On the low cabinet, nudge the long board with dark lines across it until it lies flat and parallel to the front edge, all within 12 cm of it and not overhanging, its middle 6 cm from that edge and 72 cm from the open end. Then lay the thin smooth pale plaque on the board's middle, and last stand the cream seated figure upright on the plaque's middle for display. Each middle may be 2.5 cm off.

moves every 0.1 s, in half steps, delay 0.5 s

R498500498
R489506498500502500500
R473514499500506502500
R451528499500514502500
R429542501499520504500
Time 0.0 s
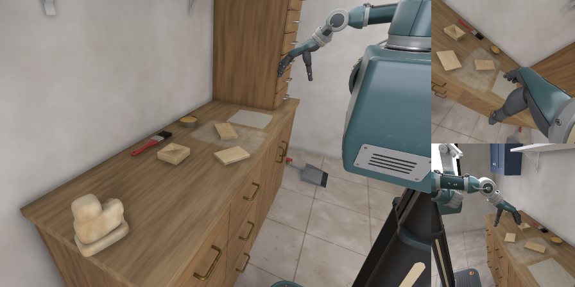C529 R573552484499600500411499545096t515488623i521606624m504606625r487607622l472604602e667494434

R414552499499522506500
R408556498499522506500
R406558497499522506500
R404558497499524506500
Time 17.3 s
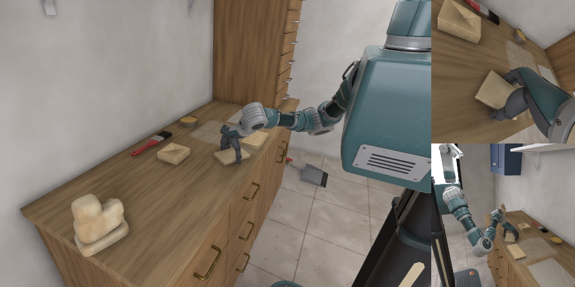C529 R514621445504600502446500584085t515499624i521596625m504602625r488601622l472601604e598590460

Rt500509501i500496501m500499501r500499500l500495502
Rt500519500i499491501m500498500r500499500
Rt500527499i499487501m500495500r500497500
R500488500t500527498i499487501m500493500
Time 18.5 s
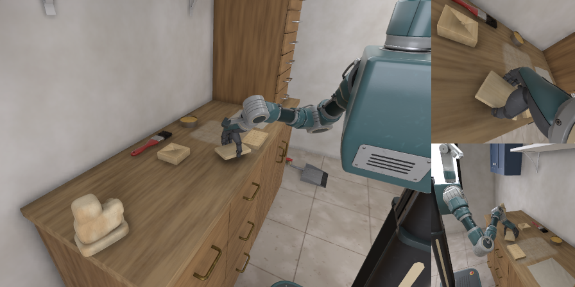C529 R515614446505600502445501583075t516505624i521594626m504595625r487594621l472591608e597588461

R554496565500468500500
R552498564500470500500
R549500558500472500500
R539506546498478500500
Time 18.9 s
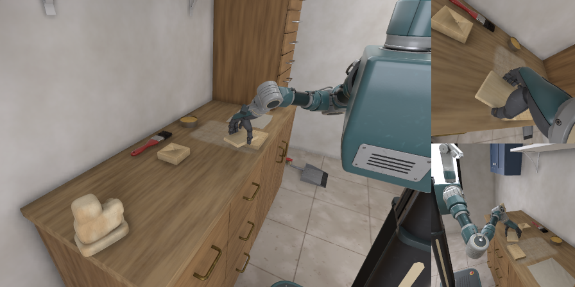C529 R523607456504600503432500573075t516505625i521594626m504595625r488594622l472591608e613574471

R526512530498486500500
R513512516500492500500
hold
hold
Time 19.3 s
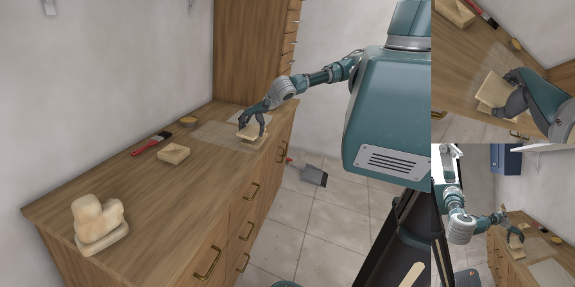C529 R536607473503600505415500552075t516505625i521594626m504595625r487594622l472591608e633539476

hold
R502510498500506500500
R500522498500510502500
R500528500500508502500t499525498m501492500
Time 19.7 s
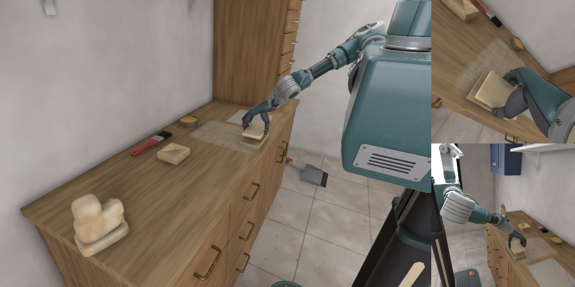C529 R541609479503600504410500544075t516505625i521594626m504595625r487594622l472591608e632518476

R500524500500506500500
R502518498
R501512496
R501508496
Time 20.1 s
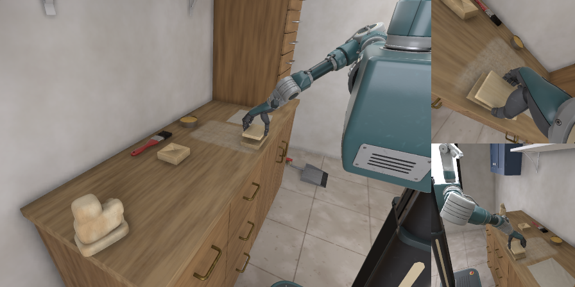C529 R541611479503600504411500546075t516505625i521594626m504595625r487594622l472591608e633519476

hold
hold
R502504498t500512500i500493501m500496500r500498500
R502502498t501500500i500500501m500499500r500500501
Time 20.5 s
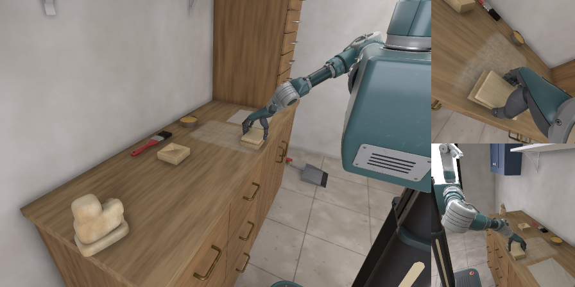C529 R541616479502600504413500549075t515505624i521594626m504595625r487594621l472591608e633526476

Rt500499500i500501500m500501500r500501500l500501500
Rt500499500i500501500m500502500r500502500l500502499
Rt500499500i500502500m500502500r500502500l500503499
Rt500498500i500503500m500503500r500503500
Rt500489500i500508499m500508500r500508500l500510496
Rt500486498m500509500l500511495
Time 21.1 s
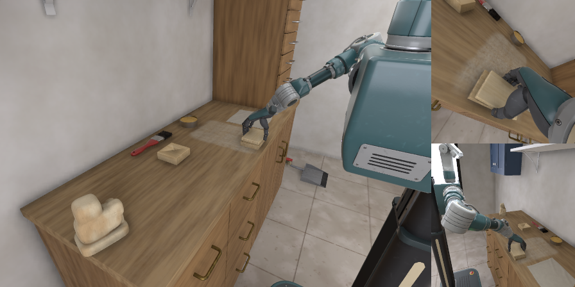C529 R541616479502600504413500549076t515504624i521595626m504595625r487595622l472591608e633527476

Rt500490498i500505499r500507500l500508496
Rl500505497
Rl500502499
hold
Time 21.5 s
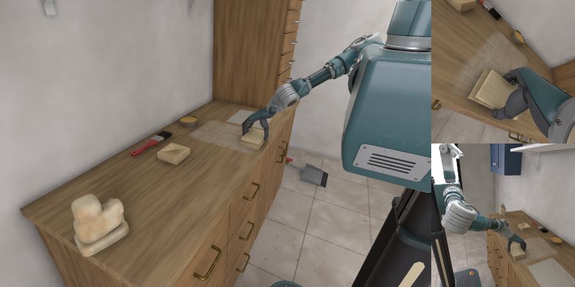C529 R541616479502600504413500549083t515500624i521599626m504599625r487598622l472594607e633527476

hold
hold
hold
hold
hold
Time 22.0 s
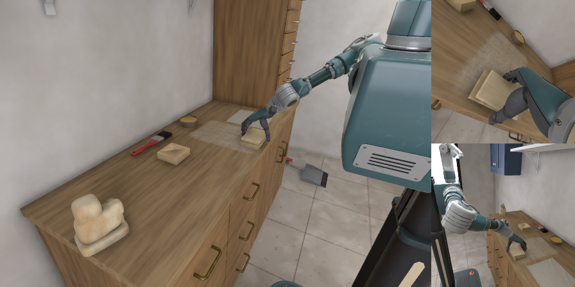C529 R541616479502600504413500549096t515488623i521605625m504606625r487607622l472604603e633527476

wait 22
R499478496500502502500
R499456494499502504500
R486434478497502507500
R470428459495502507500
R452444435496502509500
R439464421496504511500
R434478414496504511500e473690499
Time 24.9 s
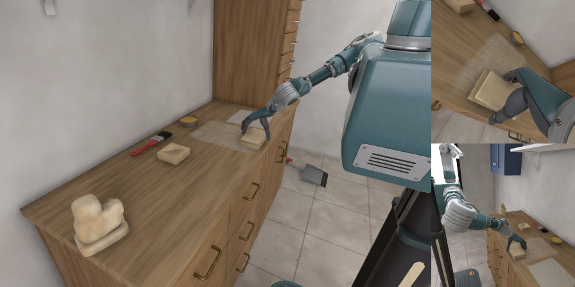C529 R541613479501600504413499550096t515488623i521605625m504606625r487607622l472605602e633525476

R431482411496504509500e443690490
R428480407496502509500e416660483
R430482407496502509500
R433482408496504511500
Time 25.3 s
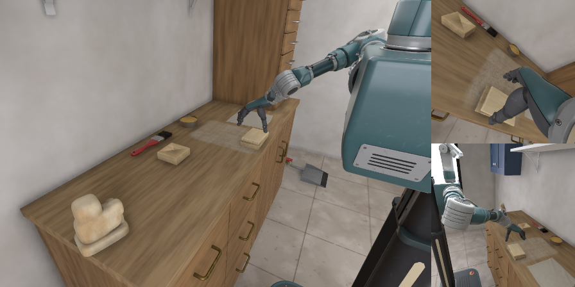C529 R533601469496600501414496551096t515488623i521605625m504606625r487607622l472605602e633523476

R435482410494504511500
R435482410494502509500e390556467
R433484410496502509500e388542465
R433484412496504511500
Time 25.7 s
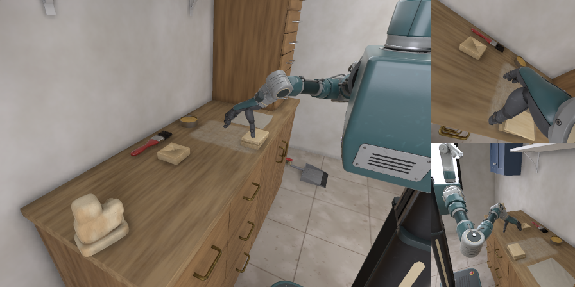C529 R518597451489599497416492554096t515488623i521605625m504606625r487607622l472605602e622562474

R435482410496504511500
R435482410496502509500
R435482410496502509500e406518440
R435484410494504509500e412510439
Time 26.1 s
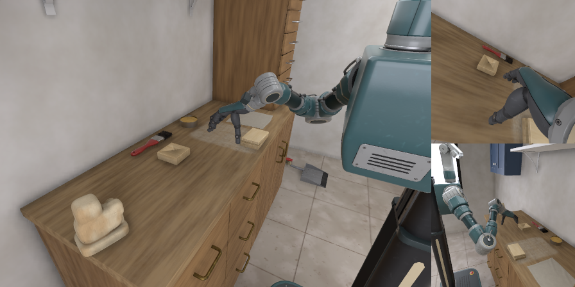C529 R504593432482598493418489556096t515488623i521605625m504606625r487607622l472605602e597581467

R433482410494504511500e417504436
R433482410496502511500
R435482410496502511500
R435484410494504511500
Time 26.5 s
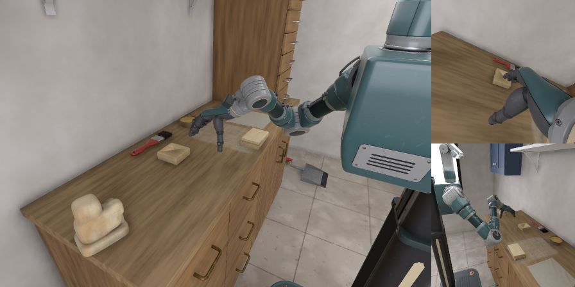C529 R489590413475596491420485558096t515488623i521605625m504606625r487607622l472605602e574589455

R433484412494504511500e439488430
R433482412496502509500e441480431
R435482412496502509500e440466440
R435484408494502511500e435446457
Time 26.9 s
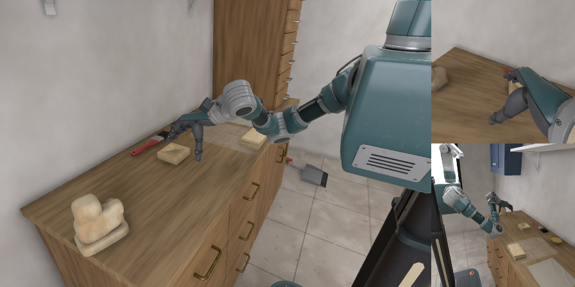C529 R474586394468594488423482561096t515488623i521605625m504606625r487607622l472605602e555590441

R435484410494504511500e431428468
R435484412494504509500e432416463
R436484414494502509500e441416456
R439494421496502511500e451420454
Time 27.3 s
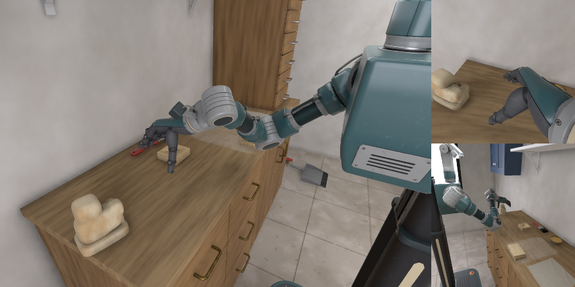C529 R459583376462591485426479563096t515488623i521605625m504606625r487607622l472605602e542588426

R445504433496502511500e462428456
R464516458495502507500e477450474
R483522483495502505500e488472492
R496518499e496490503
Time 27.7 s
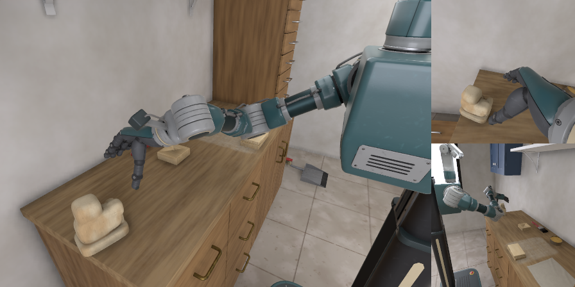C529 R445579357455588483429477566096t515488623i521605625m504606625r487607622l472605602e528574417

hold
hold
hold
hold
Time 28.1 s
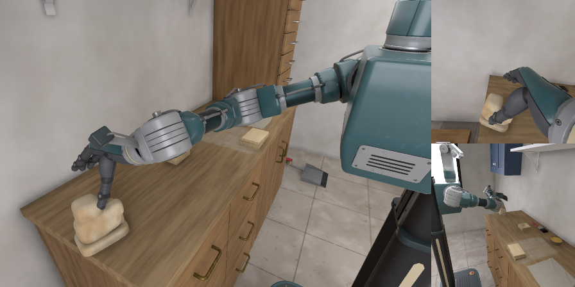C529 R434581344450584481432474568096t515488623i521605625m504606625r487607622l472605602e519559408

hold
R502500502
hold
hold
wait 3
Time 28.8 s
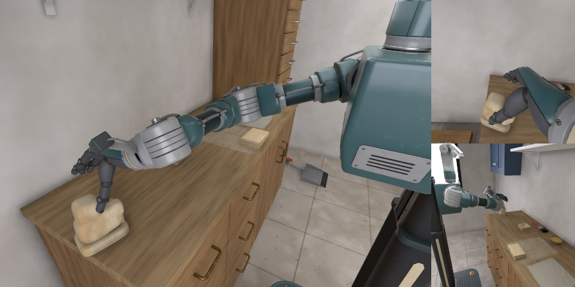C529 R434582344449584481432474569096t515488623i521605625m504606625r487607622l472605602e519558408

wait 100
R500514498500498500500t500508502i500497501m500498500r500497500l500498501e498494502
R493532495500496500500t500510502i500492501m500492500r500492500l500494503e496490501
R489548494500496500500t500509501i500490500m500488500r500489500l500492504e499500496
R486552492500494500500t500505500i500493499m500495500r500491500e502512489
R488546492t500503500i500502498m500495500r500496500l500496502
R493534495t500501500i500503499m500499500r500498500
R497524496t500505500i500499500m500497500
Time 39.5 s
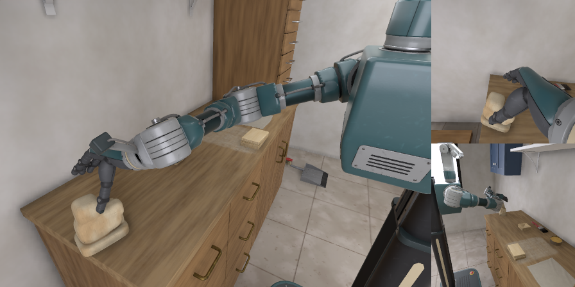C529 R434584344449584480432474568096t515490623i521604625m504606625r487606622l472604602e519557408

R497516496t500501500e506518491
R500508498t500504500i500497500m500498500
Rt500498500i500499500
hold
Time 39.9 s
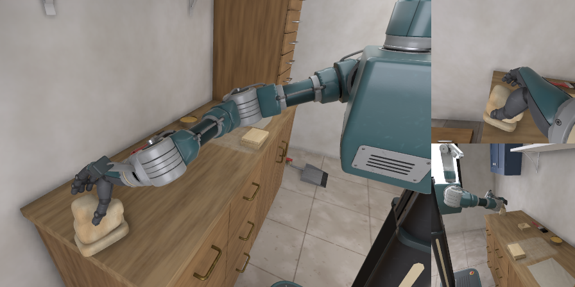C529 R431594343450584479429474566081t515499624i521594625m504596625r487595622l472596606e519559407

Ri500501500
Rt500503500i500497500m500497500r500498500l500491502
Rt500504500i500495500m500495500r500496500l500489502
Rt500504500i500495500m500495500r500496500l500491501
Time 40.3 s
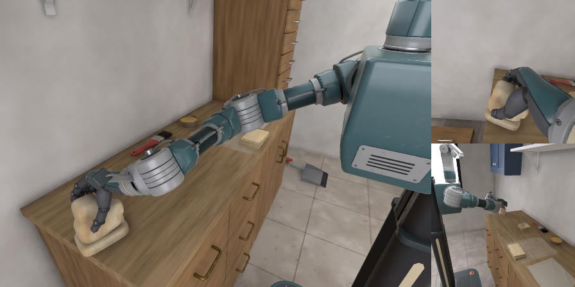C529 R430598342450584478429475566076t515502625i521593625m504593625r487594622l472595607e520562405

Rt500504500i500495500m500495500r500495500l500494500
Rt500504500i500495500m500495500r500495500l500494500
Rt500504500i500495500m500495500r500495500l500494500
Rt500504500i500495500m500495500r500495500l500494500
Rt500504500i500495500m500495500r500495500l500494500
